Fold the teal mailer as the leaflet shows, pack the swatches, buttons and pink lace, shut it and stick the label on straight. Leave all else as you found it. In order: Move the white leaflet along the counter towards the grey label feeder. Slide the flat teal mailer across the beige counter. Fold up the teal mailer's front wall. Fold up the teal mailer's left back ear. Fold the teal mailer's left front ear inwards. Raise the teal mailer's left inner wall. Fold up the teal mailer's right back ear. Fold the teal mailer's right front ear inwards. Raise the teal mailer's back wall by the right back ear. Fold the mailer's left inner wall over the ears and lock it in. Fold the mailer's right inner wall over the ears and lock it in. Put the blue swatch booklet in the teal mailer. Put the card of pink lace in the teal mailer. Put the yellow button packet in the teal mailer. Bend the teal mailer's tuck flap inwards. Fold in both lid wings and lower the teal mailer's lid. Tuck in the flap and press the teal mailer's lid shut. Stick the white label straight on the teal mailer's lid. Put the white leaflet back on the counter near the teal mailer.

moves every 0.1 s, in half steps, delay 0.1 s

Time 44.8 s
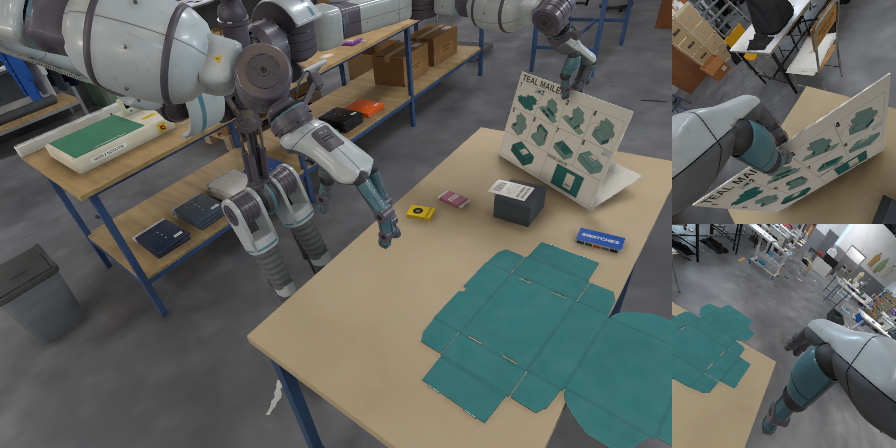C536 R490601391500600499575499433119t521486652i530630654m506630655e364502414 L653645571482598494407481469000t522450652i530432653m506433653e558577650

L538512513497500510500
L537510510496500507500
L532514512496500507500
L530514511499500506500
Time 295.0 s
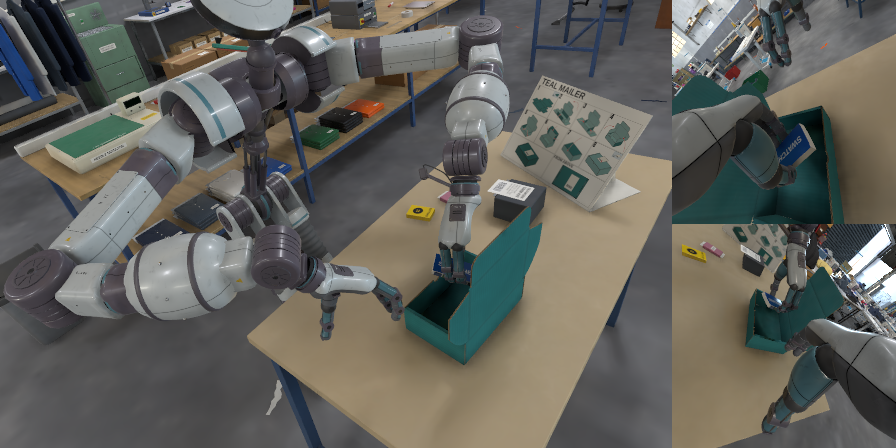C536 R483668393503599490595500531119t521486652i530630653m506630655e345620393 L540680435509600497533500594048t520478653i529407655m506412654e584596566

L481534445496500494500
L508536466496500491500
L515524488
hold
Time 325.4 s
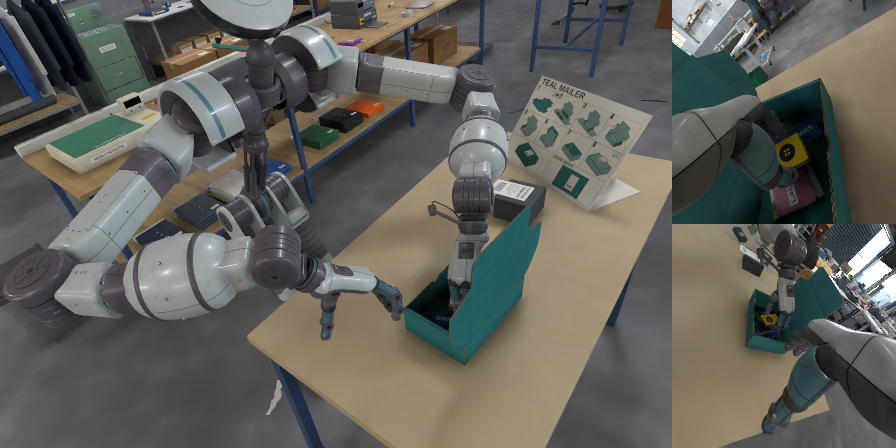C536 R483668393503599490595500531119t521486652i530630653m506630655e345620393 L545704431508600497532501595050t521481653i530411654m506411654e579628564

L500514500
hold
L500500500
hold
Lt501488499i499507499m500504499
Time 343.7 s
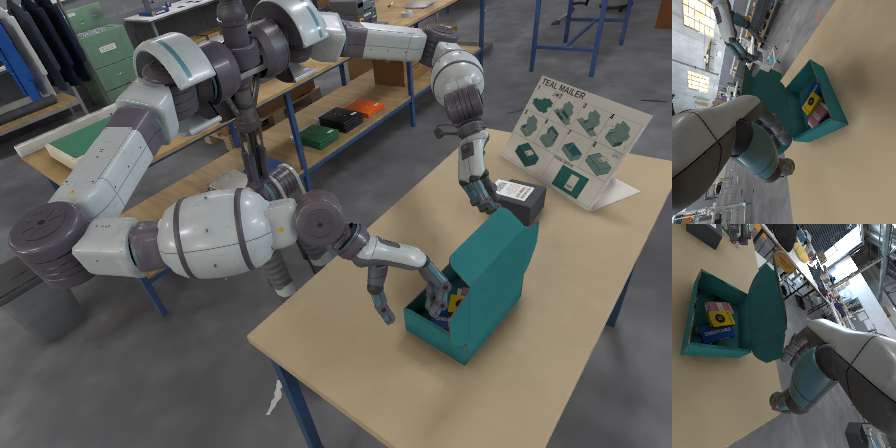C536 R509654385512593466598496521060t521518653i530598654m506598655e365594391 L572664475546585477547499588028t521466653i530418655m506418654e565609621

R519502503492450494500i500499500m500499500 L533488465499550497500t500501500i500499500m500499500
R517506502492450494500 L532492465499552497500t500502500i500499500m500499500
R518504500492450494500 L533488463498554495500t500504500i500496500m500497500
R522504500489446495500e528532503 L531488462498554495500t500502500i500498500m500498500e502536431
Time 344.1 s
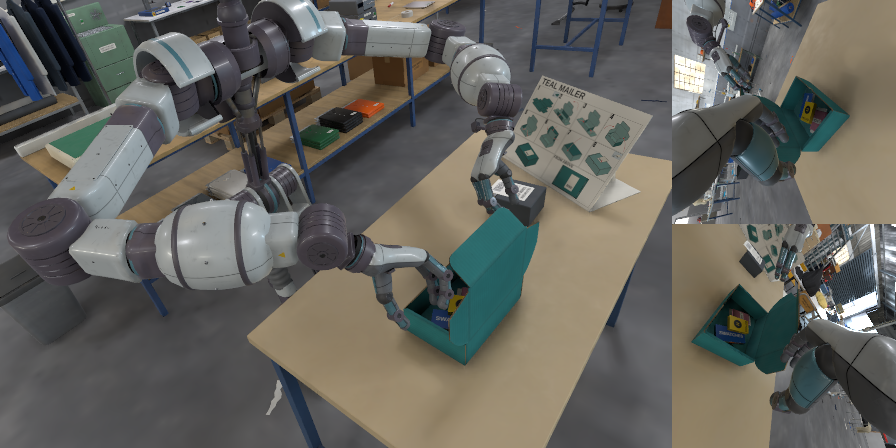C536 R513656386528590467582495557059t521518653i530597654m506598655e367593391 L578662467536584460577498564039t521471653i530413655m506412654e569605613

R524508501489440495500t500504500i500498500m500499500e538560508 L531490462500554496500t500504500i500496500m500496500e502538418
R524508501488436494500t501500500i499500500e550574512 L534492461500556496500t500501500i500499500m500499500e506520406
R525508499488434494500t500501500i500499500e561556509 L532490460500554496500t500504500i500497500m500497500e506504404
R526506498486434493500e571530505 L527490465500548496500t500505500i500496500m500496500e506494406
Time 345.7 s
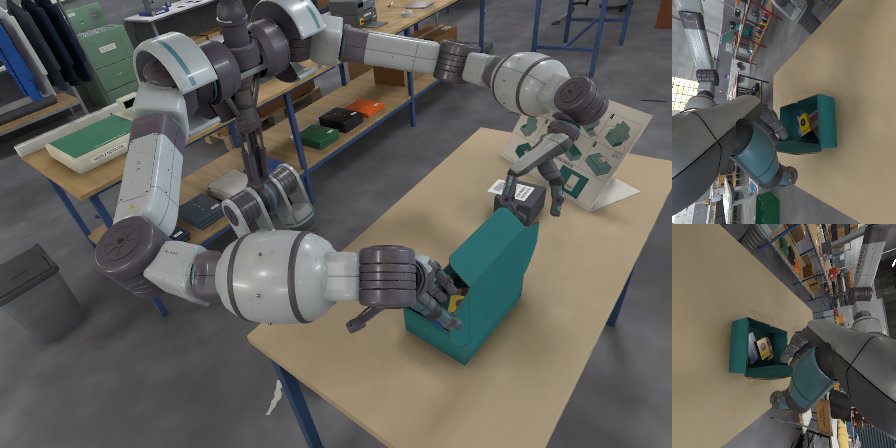C536 R526659388558582497495508600055t521520653i530596655m506596655e395610394 L588658450504582443600493495054t521479653i530405655m506405654e570610577

R530538524t500504500i500497500m500498500 L473538466t500493499i500504499m500502499
R523526525500508500500t500499500i500499500 L476526476500492500500t500499500i500501500m500501500
R510512516498518499500t500502500i500498500e485502499 L485512490498482499500t500497500i500503500m500502500
R501502512497530496500t499500500i500499500m500499500e462496494 L487502500496472498500t500502501i500500501m500500501e503502542
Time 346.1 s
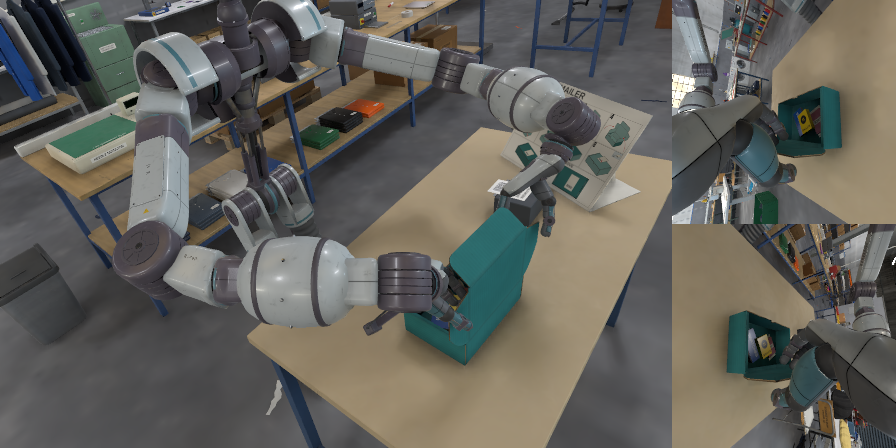C536 R533667392557582494499507600049t521524653i530592655m506593655e398613395 L583666443506582443600493500048t521475653i530408654m506407654e568615574

R496500512499540497500t500501500i500499500m500498500 L487502503496462498500t500499500i500501500
R495504513498544495500t500503500i500498500 L487500503495456497500t500501500m500501500
R495504513496546491500t501500500i500499500 L487502503493454496500i500501500m500501500
R494506515493546487500t501503500i500499500 L486506506488454492500t500496500i500503500m500502500
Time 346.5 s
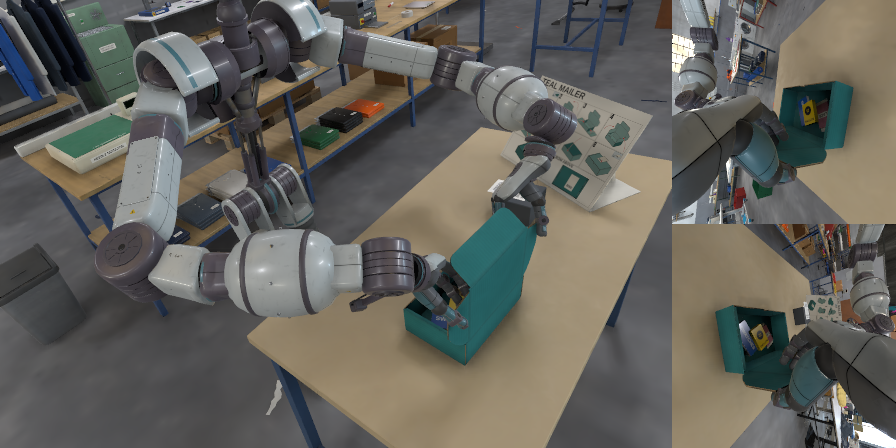C536 R532667394555580476529509595046t520525653i530591654m506592655e387613394 L581666443525580446595491529048t521476653i530409655m506407655e569615586

R493506519489544486500t502508499i500496499m500497499 L483506507484454487500t501492499i500505499m500503499
R495504522492544489500t503515497i500492498m500494498e463518506 L481506506488454492500t502491499i500505499
R498504521496546494500t504521496i500488498m500492498e485536512 L479504502495454497500t503492499i500504499m499505499
R502500517499542497500t503518496i500490498 L481500497498458499500t503493499i500503500
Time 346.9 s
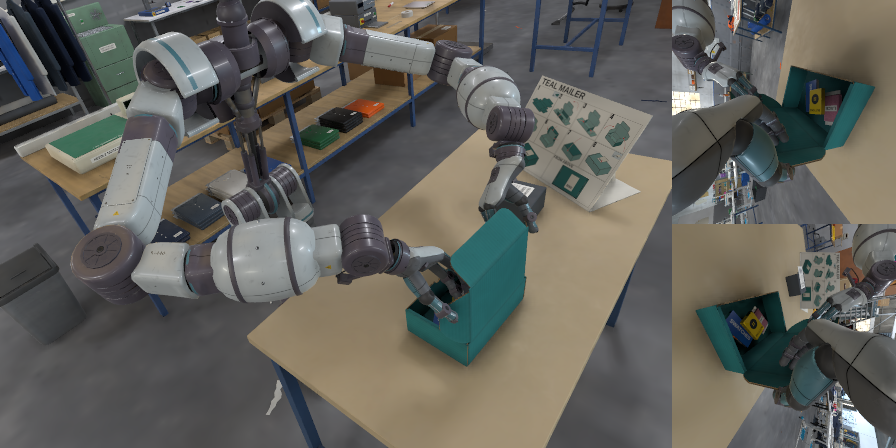C536 R531667397550574455555512582038t520530652i530586653m506591654e380614395 L578667444545574451581488557041t519471653i530413654m507407654e569615594

R503498515502536501500t502515496i500491498m500493499 L485498494502464501500t502493499i500503500m500504500
R504498518504528505500t501511497i500493499m500493499 L484496496504474505500t502492499i500504500m500504500
R502494517508520506500t501509498 L483496498505482507500t502491498i500505499m500504499
R502494519510514507500 L485496499506486510500t501490498i500505499m500504499
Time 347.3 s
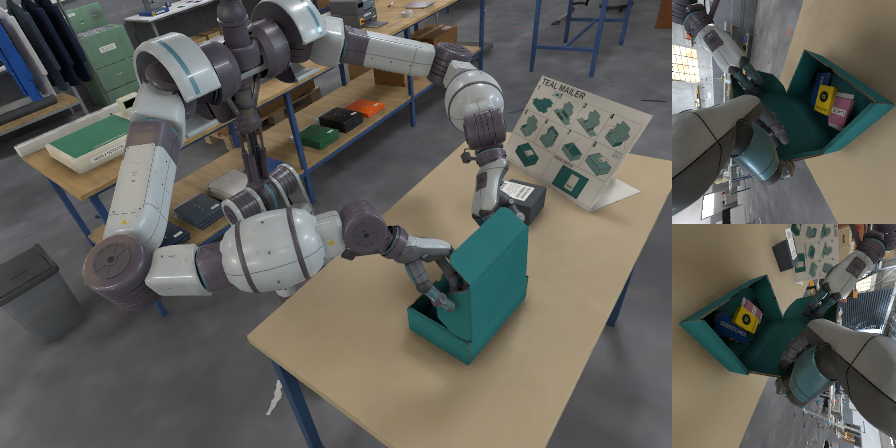C536 R531668400536575445575511565012t523545649i530574651m506582652e382620397 L575667444555576465564488576032t521467652i530417654m506413654e568617593

R501498516508508506500t500505499i500499500m500497500 L485498499506490510500t501490498i500504499
R500500509504498500500t500502500i500500501m500498501 L489500499500500504500t501491498i500504499m500503500
R498502504501490494500t500501501i500501501 L495502502496512500500t501490498i500504499m500503500e503492513
R496502503498484490500t501507498i500497499m500497500 L495504504492518498500t501490498i500504500m500504500
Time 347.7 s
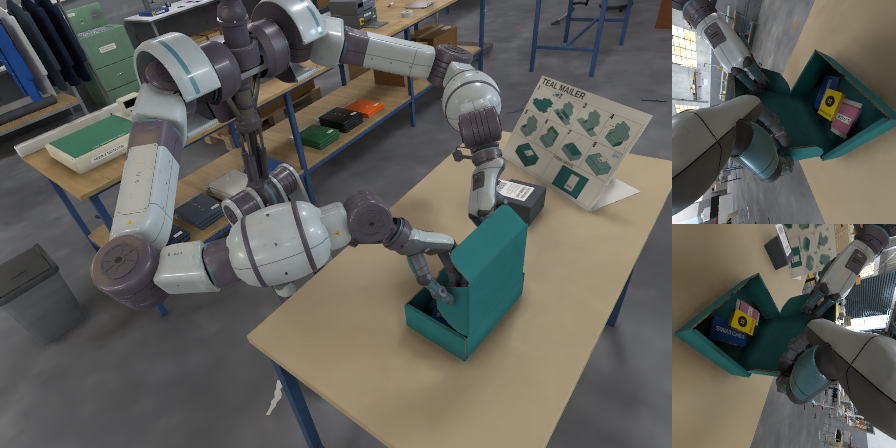C536 R531667403531579447578510561007t523547650i530572652m506578652e384620397 L573666445553579470560490580020t522460651i530423652m506417653e568617591

R495504502498480490500t501506498i500498499m500498499 L498504504489520499500t501493499
R495506502499478488500t501509497i500496499m500498499 L498504504487522498500t501491497i500504499m500503499
R497504501499478488500t500506498i500499500m500499500 L498504504487522498500t501495499i500502500m500501500
R497504501499478488500t501507498i500498500 L500506504489522499500t501491497i500503499m500502500
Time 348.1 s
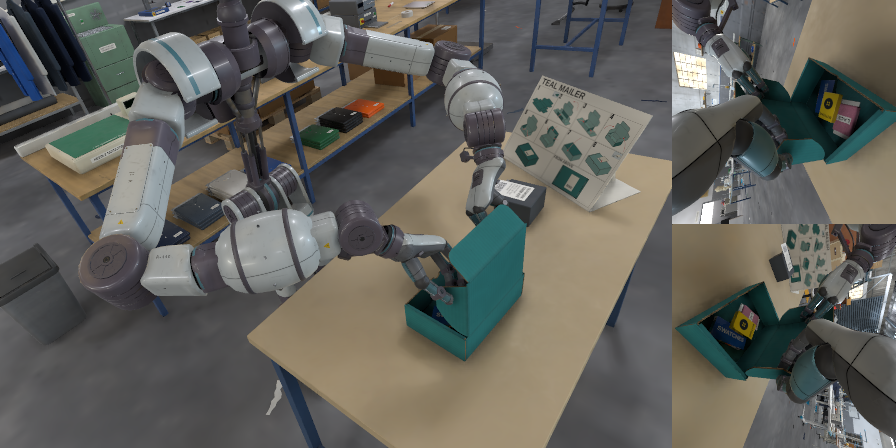C536 R530667403544576452570505572003t523549650i530570651m506575652e379619397 L572666445549576457571494571011t522455650i530427652m506421653e568616596

R497504501497478487500t501508497i500497499m500499500 L501504503489522499500t501494498i500501500m500501500
R499506502498482490500t501511496i500494498m500496499 L497506501489518499500t501489497i500505498m500504499
R501506503499486493500i500493498m500496499 L498504499492514498500t501488496i500507498m500504499
R505504503498494495500t501510497 L497504496494506499500t501487496m500504499
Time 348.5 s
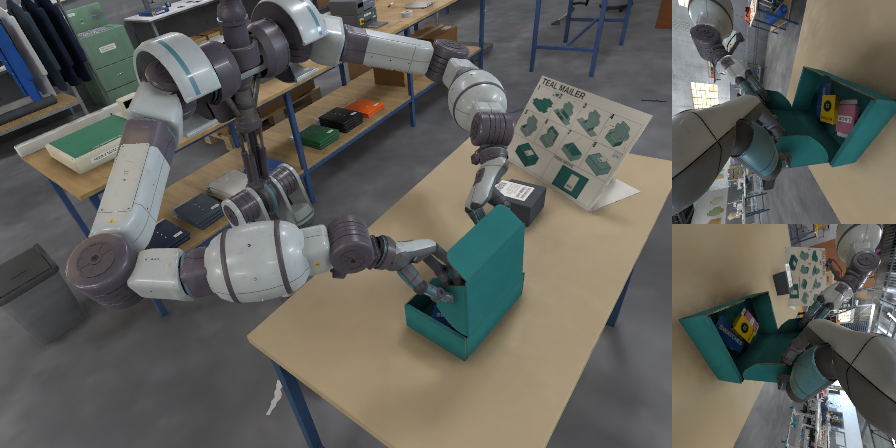C536 R530668404557571458558501581001t523550649i530569651m506574652e374618396 L571667445542571444581499559007t522453650i530429652m506423652e567616600

R509502505499502497500t501511497m500498500 L493504492497498501500i500508498m500503500
Ri499493498m500498500 L493502492t501486496i500508498
Rt501512496i499492497m500498500 Li500509497m500502500
Rt501513496i499490497m500498500 Lt501485495i500510497m500503500
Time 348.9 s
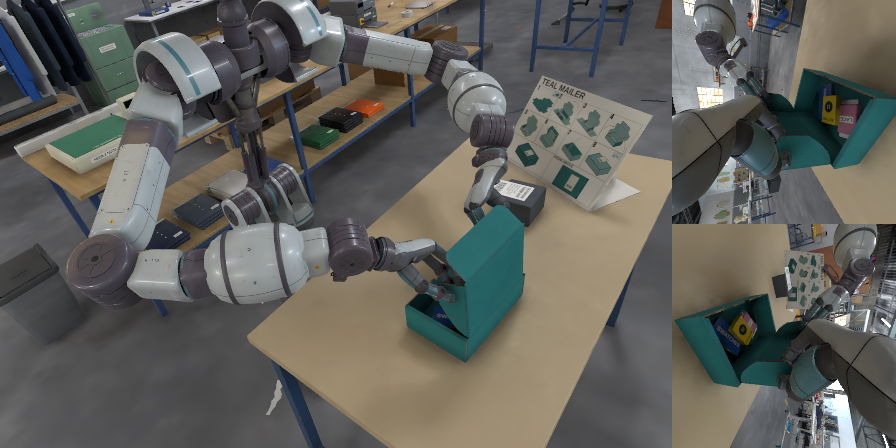C536 R531668405560569459557500582000t523550650i530569652m506569651e374618397 L571667445542569441581500558004t522452651i530429653m506428652e567617601

Ri500490497m500498500 Lt501484495
L497504496
Rt501514495i500489496m500498500 Li499510496
Rt501515495 Lt501484494
Ri500488496
hold
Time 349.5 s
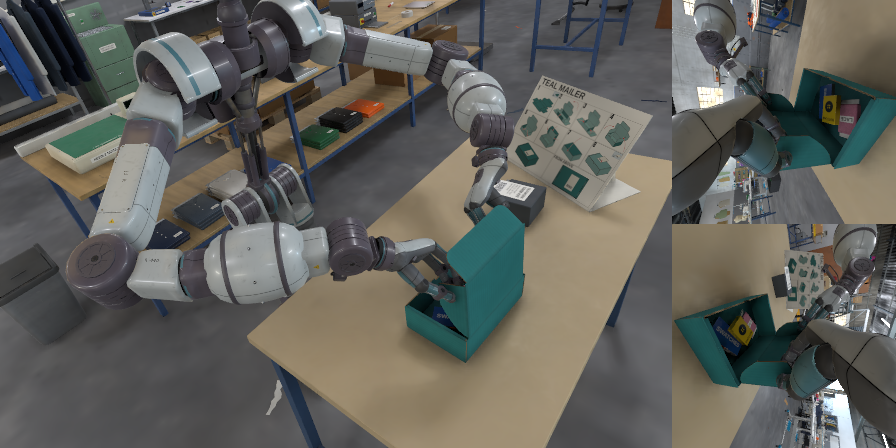C536 R531667405560569459557500582000t523550651i530569653m506568652e374618397 L571667445542569441581500558002t522452651i529429653m506430652e567617601

Rt501515494m500498499
hold
R504506500 L497504496
R503510508497502496500 L494508504497500496500
R502514519495502493500 L488514510494500495500e497502519
R501518525493502492500e494516508 L486516513492502494500e495504522
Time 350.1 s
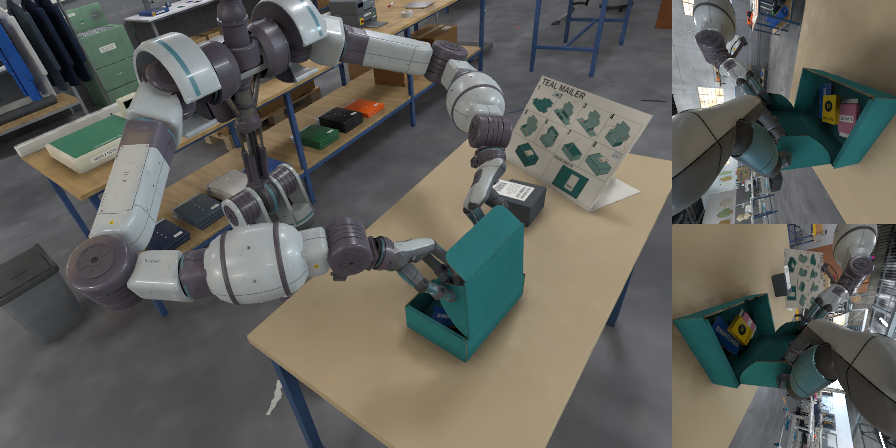C536 R530668406561567457558500582000t523550651i530569653m506567652e373619397 L570667446543567440581500559002t522452651i529429653m506430652e567617602

R503516524493502492500 L490514511492502494500i500511496
R505512516 L496510503
hold
L498504495
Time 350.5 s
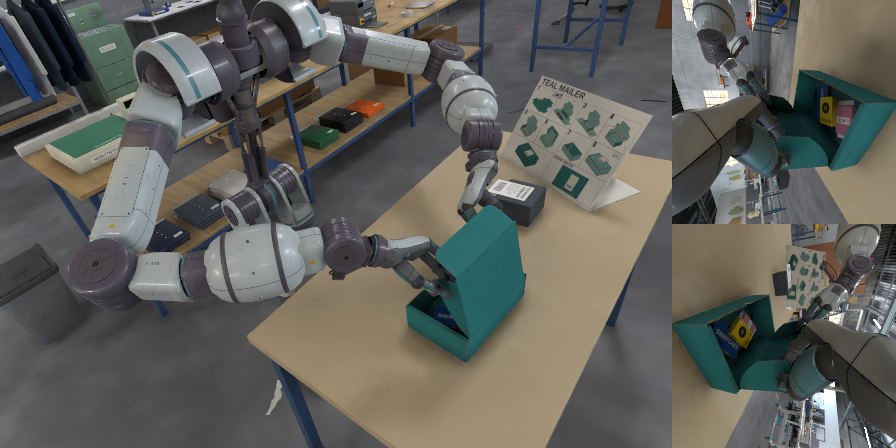C536 R530669410563562454559500581000t523549651i530570654m506566651e371622399 L569669448545563437581500558002t522451651i529429653m506430652e566618606

hold
hold
R500518513496500495500 L493516505494500495500
R494530521490500488500 L484528514487500491500
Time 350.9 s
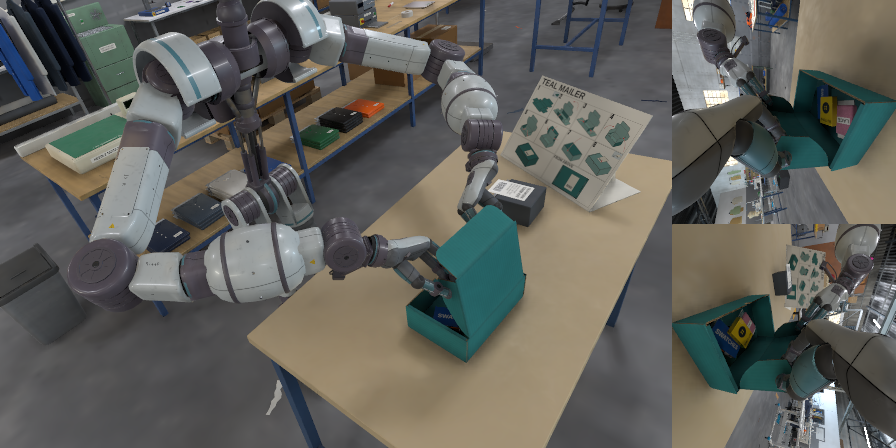C536 R530669410564561453559500581000t523549651i530570654m506566651e371622399 L569669448546562437581500559002t522451651i529429653m506430652e566618606

R484542530489500483500 L477538522482502486500t502486495
R484542530486500479500 L476540521480502485500
R485548528484500478500 L477544519480500485500
R485548524484500478500 L476544517479500485500
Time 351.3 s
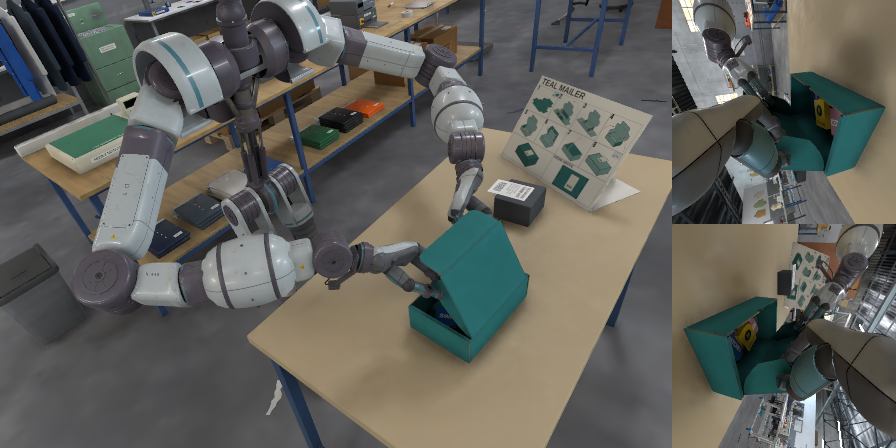C536 R526676415571547447560500580000t523550651i530570654m506566651e364633405 L564675453552548429581500559002t521451651i529429653m506430652e561624615

R486548522485500481500 L477546515479502485500
R487548520485500481500 L477546513479502485500
R492544516487500482500 L481542511482500486500
R494538512489500486500 L483536507487500491500
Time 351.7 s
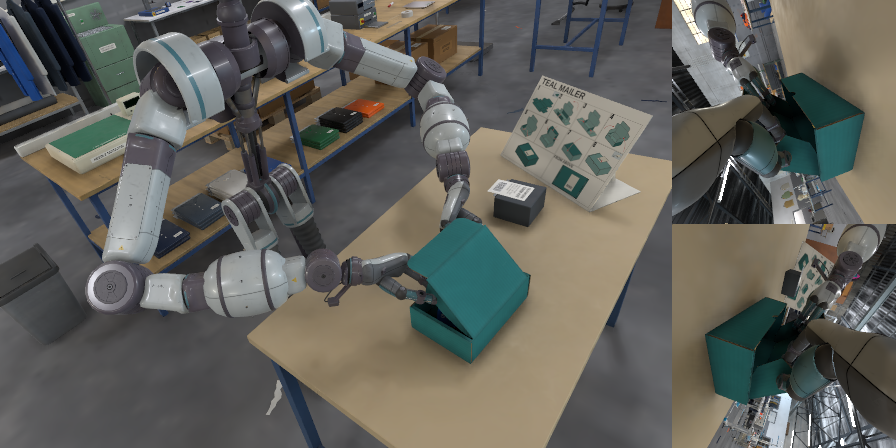C536 R523684419577529443560500580000t523550651i530570654m506566651e355649419 L561684457556530423581500559002t522451651i529429654m506430652e553635622

R499522506 L490520502
R503512504 L495510497498502499500
hold
hold
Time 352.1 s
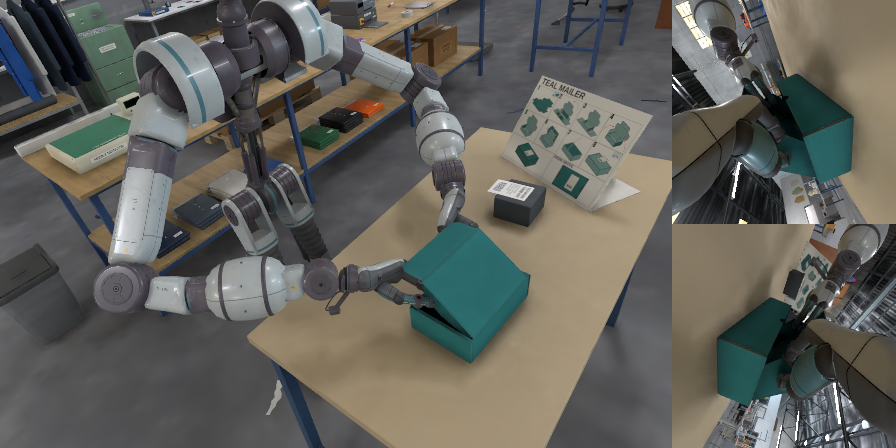C536 R522687420578523442560500580000t522550651i530570654m506566651e352655426 L560686458557523421581500559002t522451651i529429653m506430652e549640624

R502506501t502514495i500489495 L495504497i500512495
R500504500t501509497i500492497m500501500
R500504500t500503499i500497499m500500501
R499504497t500499500i500501500m500500499
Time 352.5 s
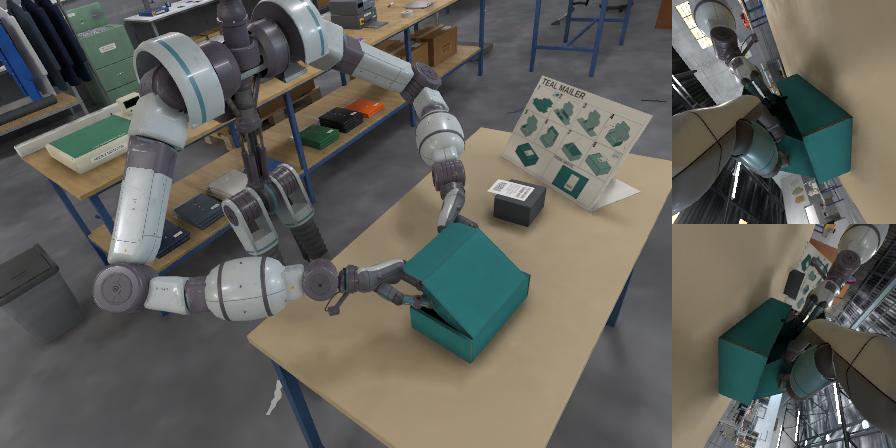C536 R521687420578523442560500580000t522550651i530570654m506567651e352655426 L560687458557523421581500559002t522451651i529429653m506430652e549640624

R499504497m500501500
R497502496m500500499 Lt502485495i500513496m500502500
R497502496m500501500 Li500513495
R497502496t501501499i500502500m500502500
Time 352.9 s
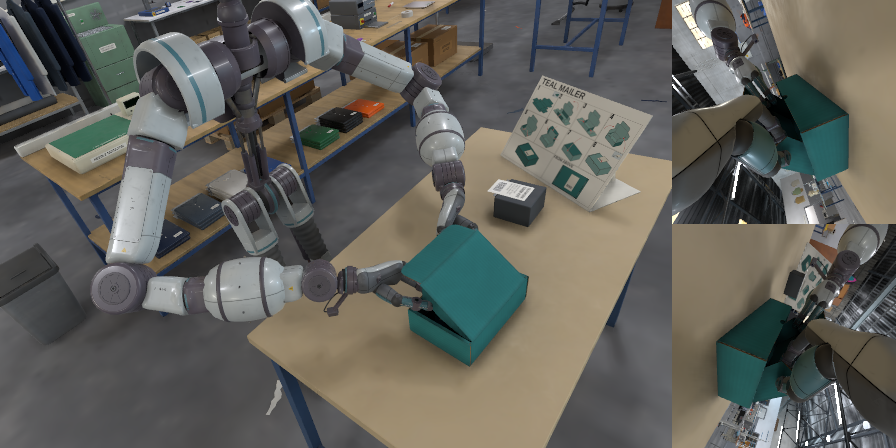C536 R520687419578523442560500580003t521546652i530571654m506567651e352654425 L559687458557524421581500558000t521450651i529430653m506431652e549640624

R493502501t501497499i500506500m500507501 Lt503484494i500513495m500502499
R487502507t501492500i500508500m500510502
R472500524t501491501m500509502
R454494537t500493501m500505502
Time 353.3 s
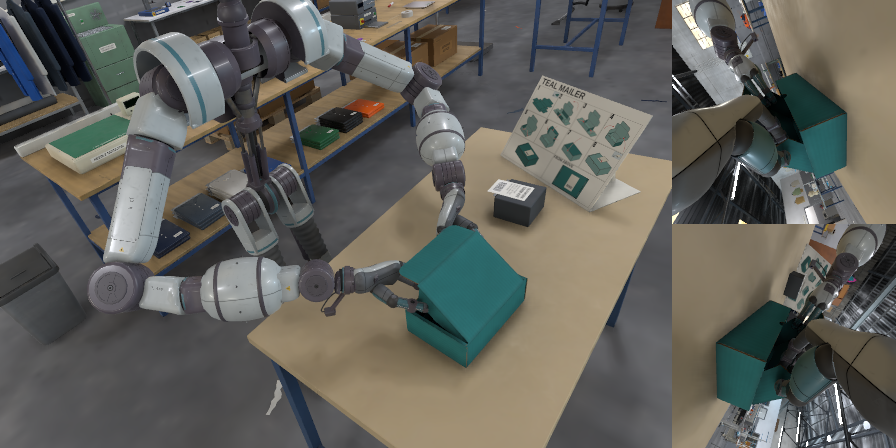C536 R518687420578524442560500580018t522538652i530578654m506575652e350654425 L559687458557524421581500558000t520450651i530432653m506432652e549640624

R443490532505502503500t500493501i500503500m500505501
R438488511515506506500t500495501i500503501m500504501
R437486474528510512500t500495501i500506501m500507501 Lt504486495i500510496m500502499
R437484443536512517500t499500500i500503500m500504500 Lt504490497i500507497m500501500
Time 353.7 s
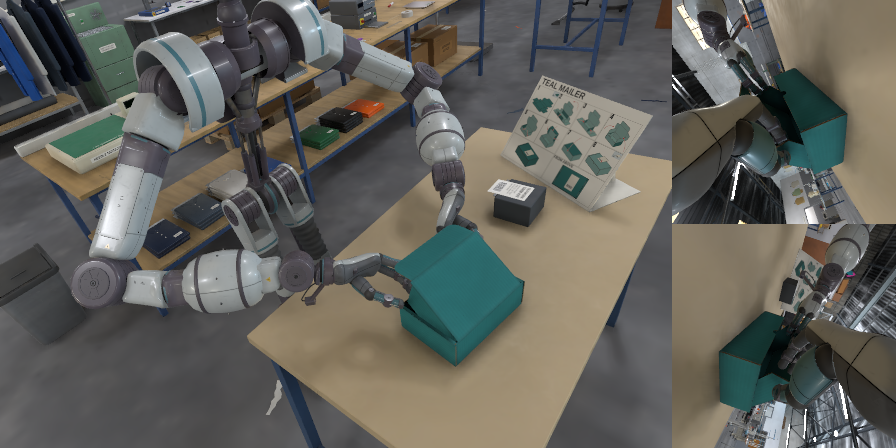C536 R505686425575531442562495578032t522530653i530582655m506582654e339652430 L559687458556524421581500558000t520450651i530432653m506431652e549640623

R445478427543516517500t499499500i500505500m500506500 Lt504488497i499509497m500502500
R455476430545520518500t500501500i500501500m499502500 Lt504486495i499510496m500503499
R490468445545530517500t500497500i500504500m499504500 Lt505483494i499512495
R524460463544538516500t500499500i500501500m500501500
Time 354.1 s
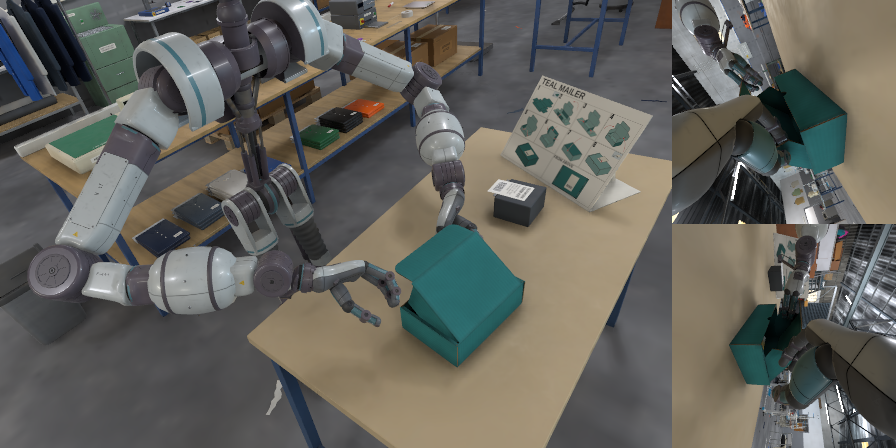C536 R494680409559561447576479561038t521529653i530587655m505588654e331635419 L559687458556524421581500558000t520450651i529432653m506431653e549640623

R541458474542542515500t500496500i500505500m500504500e561584529 Lt505485495i500511496
R543454473539544516500t500499500i500501500m500501500e580586528 Lt505484494i500512495m500504498
R542456470539546516500t500496500i500504500m500504500e596572515 Lt505483494i500513495
R543456468540546514500t500499500i500501500m500501500
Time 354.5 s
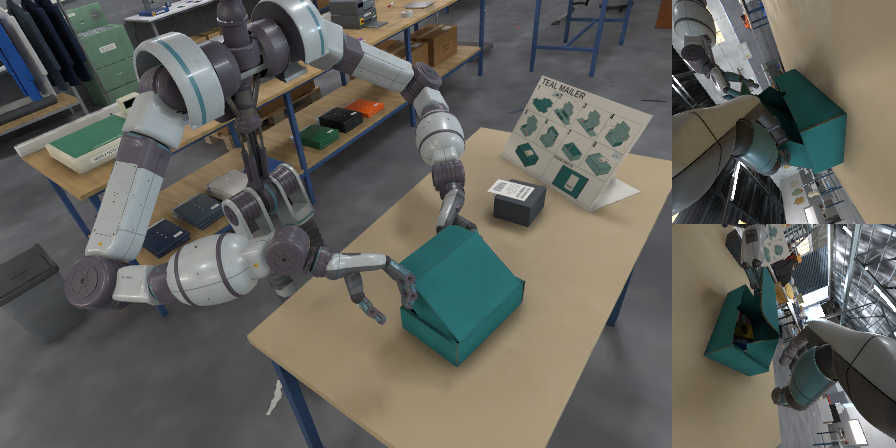C536 R501673404538580453592475531043t521526653i530590655m506590654e342647423 L559687458556524421581500558000t520449651i529432653m506431653e549640623

R545458469540546514500t500496500i500504500m500504500
R546456467539544516500t500499500i500501500m500501500
R544458467539544516500t500496500i500504500m500503500
R544458467540544514500t500499500i500501500m500501500
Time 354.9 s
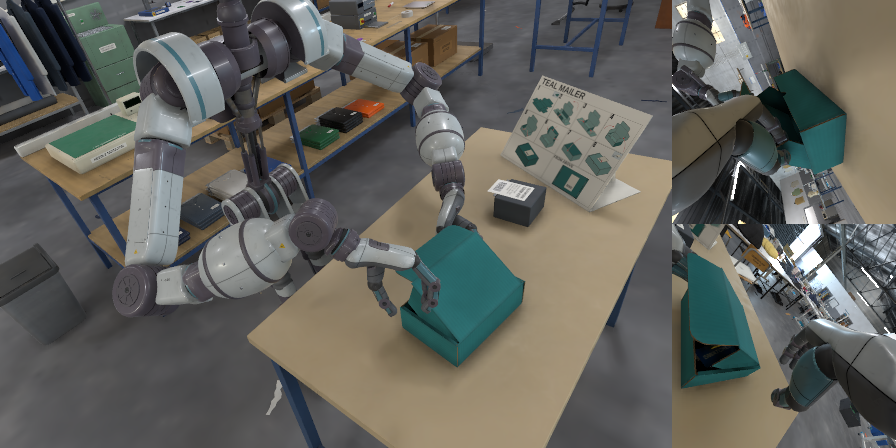C536 R509664398515595472598482491049t521524653i530593655m506593654e366656422 L559687458557524421581500558000t520449651i530432653m506431653e549640624

R543462468540544514500t500495500i500504500m500504500
R545466474538544513500t500499500i500501500m500501500 Lt506483494
R551488493539542507500t500496500i500504500m500503500
R559510512540542500500t500499500i500501500m500501500
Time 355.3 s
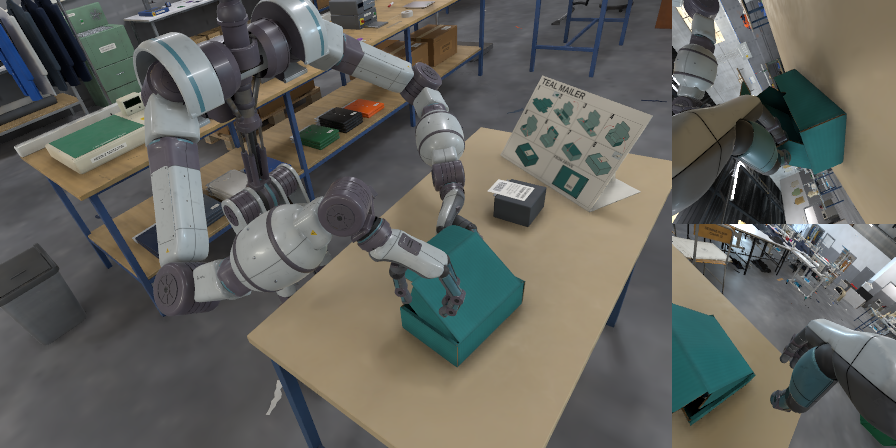C536 R519657393502600505588501453056t521520653i530596655m505596654e396655420 L559687458557524421581500558000t520449652i530432653m506431653e549640624

R563526526542542497500t500496500i499504500m500504500
R566528529541540494500t501499500i499501500m500501500
R567532532541540494500t501496500i500504500m500504500
R567532532540540496500t500498500i500501500m500501500
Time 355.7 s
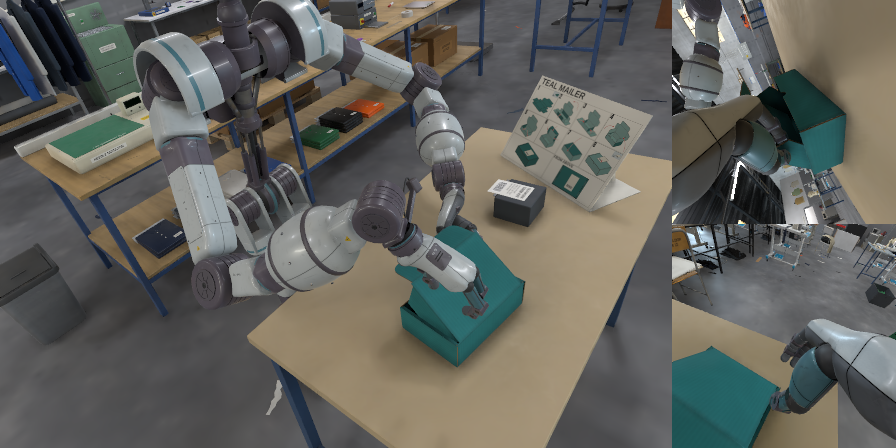C536 R534663401511593535570518431062t521517653i530599655m505599654e412661430 L559687458557524421581500558000t521449652i530432653m506431653e549640624

R564534533540540496500t500495500i500504500m500504500
R562534532541542494500t500499500i500501500m500501500 Lt507482493i500514494m500504499
R561534534541542494500t500496500i500504500m500504500e541518548
R561532534541540494500t500499500i500501500m500501500e519504519
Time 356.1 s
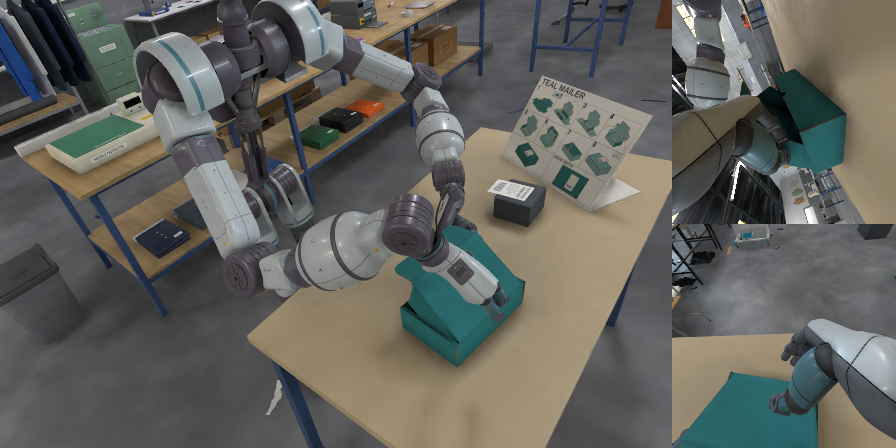C536 R547669408527579555550537422067t521514653i530602655m505602654e422665439 L559687458557524421581500558000t521449652i530432653m506431653e549640624

R556530531537536494500t500495500i500504500m500504500e504496497
R545530526531532496500t500493500i500507500m500507500e496498491
R532530521521522495500t500490500i500510500m500510500e490500493
R519534516509514496500t500499500i500501500m500501500e487508504
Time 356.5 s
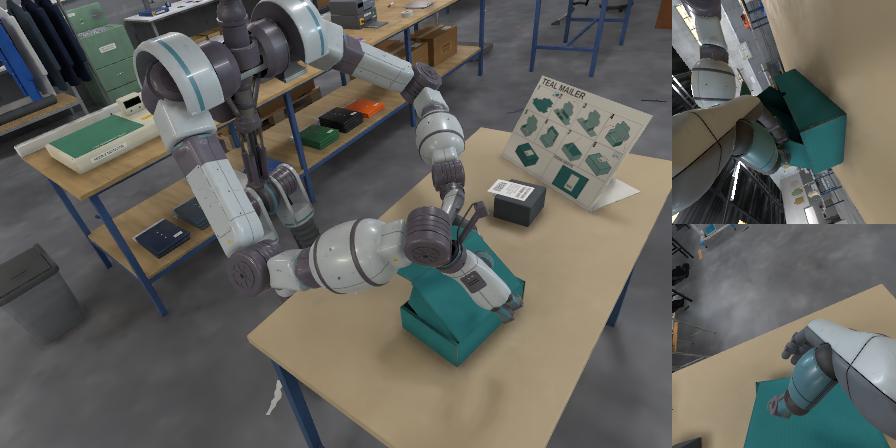C536 R560675416546561565531557424083t521506654i530610655m505610654e424665441 L559687458557524421581500558000t521449652i531432653m505431653e549640624

R505540512497506496500t500499500i500501500m500501500
R497548510491500495500t500497500i500502500m501502500
R495548506488498496500t500492500i500507500m500508500
R495540504490498497500t500490500i500510500m500510500
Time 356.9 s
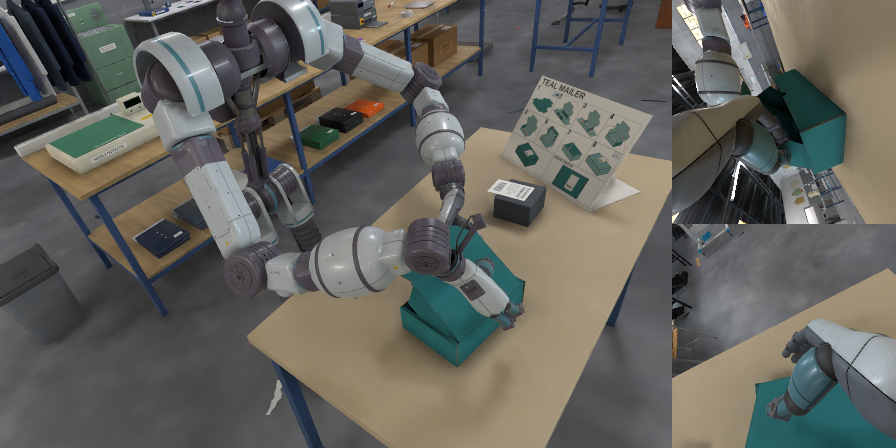C536 R560684418548562562531554422088t521504654i530612655m506612654e421668443 L559687458557524421581500558000t521449652i531432653m505431653e549640623

R498522504
R499510502496500498500
R500500500498500499500
hold
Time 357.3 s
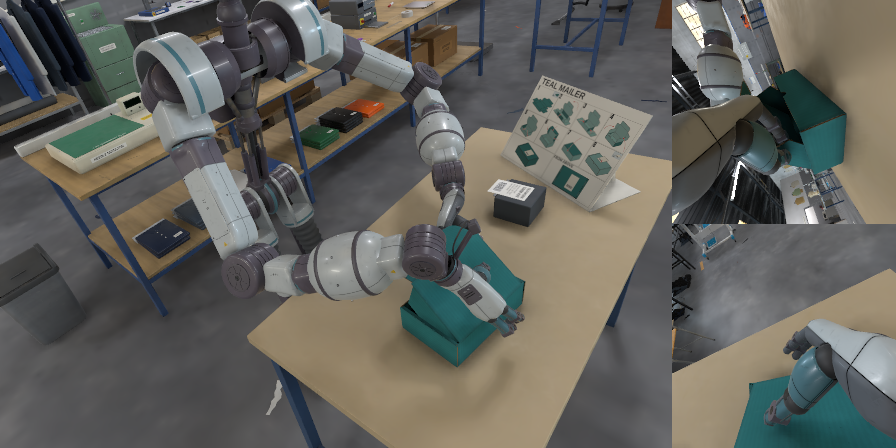C536 R560688418549564559532550420105t521495653i530621655m506621654e419670445 L559687458557524421581500558000t521449652i531432653m505431653e549640623

R499500497i500499500
R487502495500504500500t500502500m500499500
R471500494500508500500t501500500
R464502495502510501500t500501500
